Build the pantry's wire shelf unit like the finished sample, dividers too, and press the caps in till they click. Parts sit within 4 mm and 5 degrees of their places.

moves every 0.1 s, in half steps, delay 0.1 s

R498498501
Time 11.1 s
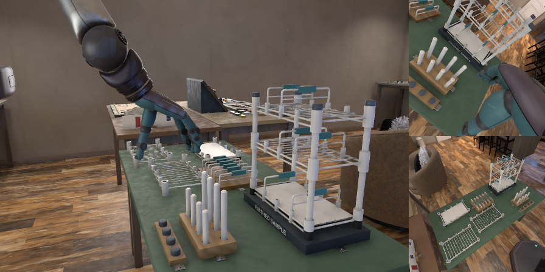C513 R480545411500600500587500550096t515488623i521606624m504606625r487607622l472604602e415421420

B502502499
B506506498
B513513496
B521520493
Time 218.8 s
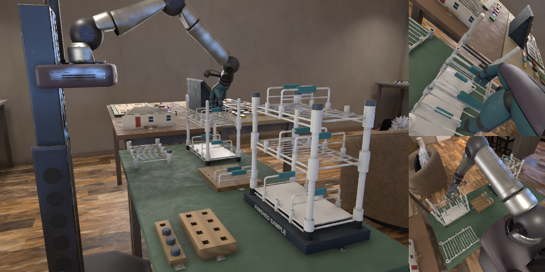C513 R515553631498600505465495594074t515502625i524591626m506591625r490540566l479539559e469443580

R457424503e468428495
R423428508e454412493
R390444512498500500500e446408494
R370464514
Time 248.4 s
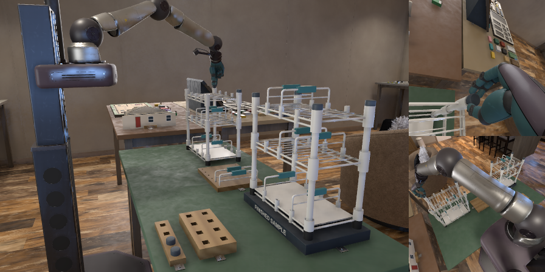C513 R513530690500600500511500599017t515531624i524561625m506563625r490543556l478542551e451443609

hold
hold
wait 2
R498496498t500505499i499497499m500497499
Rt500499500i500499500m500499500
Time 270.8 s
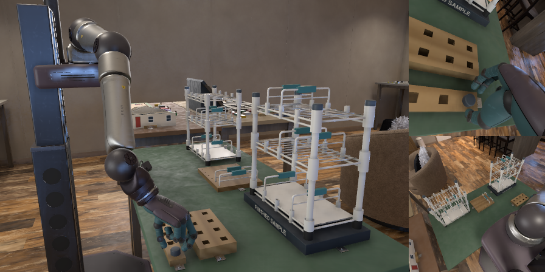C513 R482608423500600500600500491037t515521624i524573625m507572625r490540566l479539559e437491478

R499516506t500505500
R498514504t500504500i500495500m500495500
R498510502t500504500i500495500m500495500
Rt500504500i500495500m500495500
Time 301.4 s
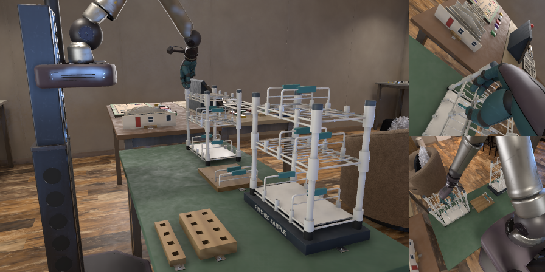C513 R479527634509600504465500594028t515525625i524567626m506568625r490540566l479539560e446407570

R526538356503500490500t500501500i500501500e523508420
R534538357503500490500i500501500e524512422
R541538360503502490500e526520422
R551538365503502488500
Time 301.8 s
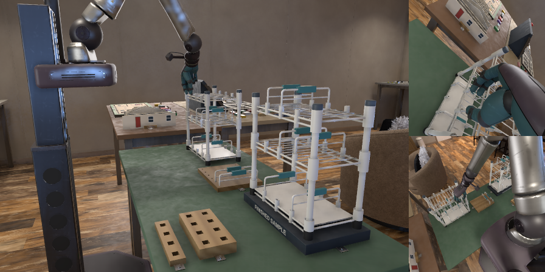C513 R483533611515599506465500594026t515526624i524567625m506567625r490540566l479539560e450408557

R557538367503502488500
R564538372503500488500
R572538377503500488500e533542435
R579538382503500488500e535550437
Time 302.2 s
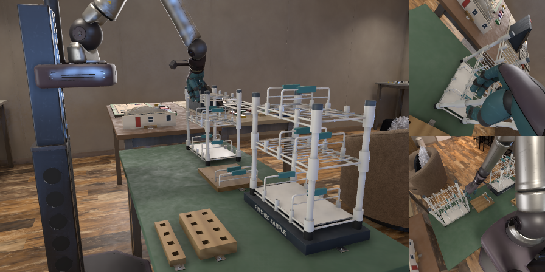C513 R492539591521598508466500594025t515527624i524567625m506567625r490540566l479539560e454412545

R585538386503500490500e535554439
R588540389503502490500
R590544393503502488500
R587558399503502488500
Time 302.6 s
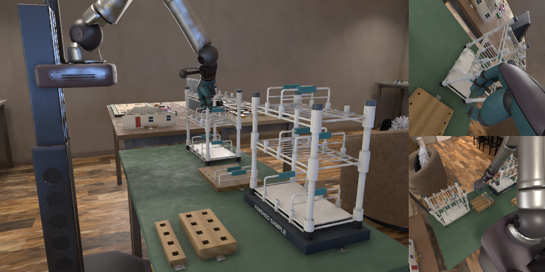C513 R506546572526596510466500594025t515527624i524567625m506567625r490540566l479539560e460420536

R581572406503500488500
R571592417503500490500e544608448
R560608428503500490500
R548622443503502490500
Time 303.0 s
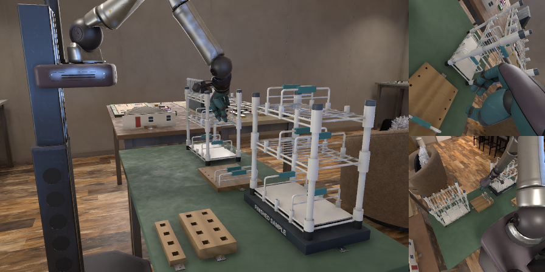C513 R520556557532594512466500594025t515527624i524567625m506567625r490540566l479539560e466434528

R537632456503502490500
R526638469503502490500e527638469
R516640478501500490500e519636474
R507630487501500492500
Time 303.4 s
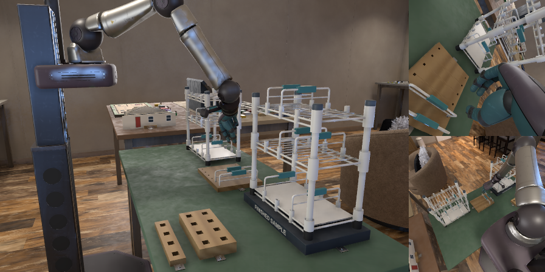C513 R527576549536592513467499594025t515527624i524567625m506567625r490540566l479539560e472454522

R503616492501500494500
R500592498
R498568500
R498540502
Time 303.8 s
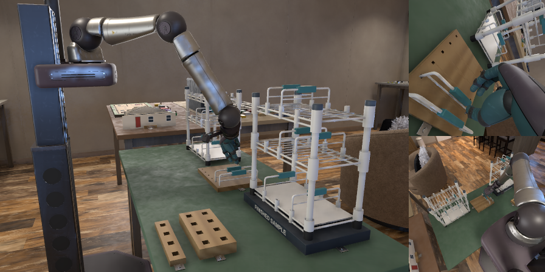C513 R529596547539591514467500594025t515527624i524567625m506567625r490540566l479539560e474473520

hold
hold
R498500500500500498500
R498498500
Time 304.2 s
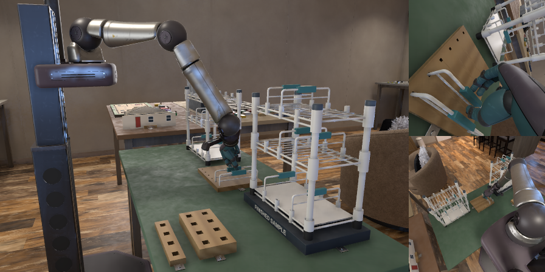C513 R529601547539591514467500594025t515527624i524567625m506567625r490540566l479539560e474478520

hold
hold
R498502504t500505500i500495500m500495500
R495506508
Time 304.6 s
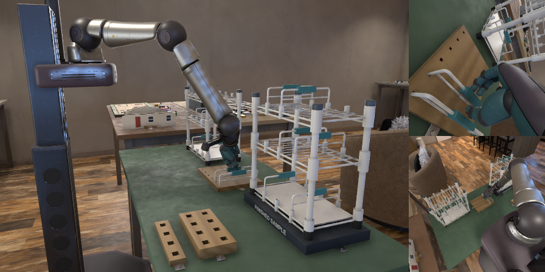C513 R529601547540591514467500594025t515527624i524566625m506567625r490540566l479539560e474478520

R495508508t500505500i500495500m500494500
R495508506t500504500i500495500m500494500
Rt500504500i500495500m500494500
Rt500504500i500495500m500494500
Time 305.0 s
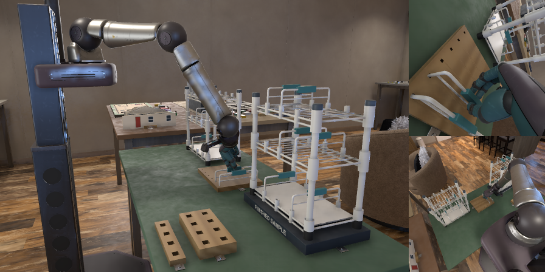C513 R528602548540591514467500594011t515533624i524559625m506559626r490540566l479539560e474479521

Rt500499500i500494500m500499500
Rt500504499i499499500m500498499
Rt501510497i499498498m500497497r500501498l500500498
Rt501512497i499498498m500496498r500500497l500500497
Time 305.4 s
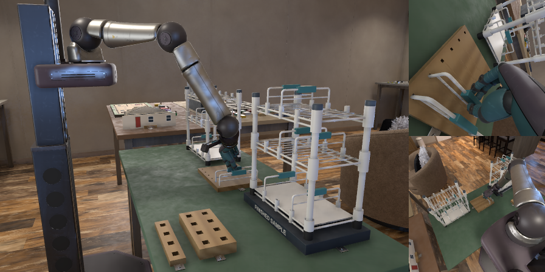C513 R528603548540591514467500594009t515533625i524557626m507557626r490540566l479539560e474480521

R498494500i499496498m499495498
R498488502r500500497l501500497
R498480502i499495499r500500497
R498472502l501500498
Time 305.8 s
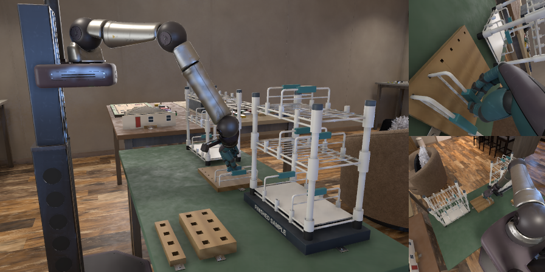C513 R528602548540591514467500594008t515535624i524557625m506557626r491540562l479539556e474479521

R498464502r499500497l500500498e497466492
R498460502
R498464502r500501497l500501498
R498472500
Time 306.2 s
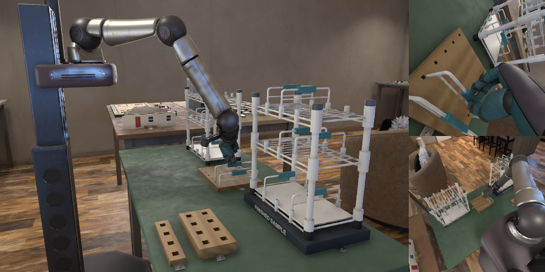C513 R528597549540591514467500594008t515534625i524557626m506557626r490540559l479539554e474475520

R498482500
Ri499495498r499501499l500501499
hold
hold
